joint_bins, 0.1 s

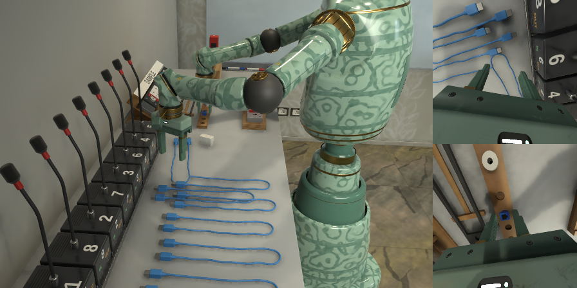R joints 68 -1 -75 54 91 -102 -24, 535 -1 833, 0 0 -100, -95 -31 0, 33. L joints 49 72 -53 95 106 -100 -50, 434 462 895, 0 1 -100, 98 -19 0, 63. Torso joints 345. Base. Camera -71 1377 1474, 33 -82 -47, -93 -38 1

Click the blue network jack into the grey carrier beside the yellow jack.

128 128 128 129 128 128 128 0 128 128 128 128 128 128 128 145 128 128 128 128
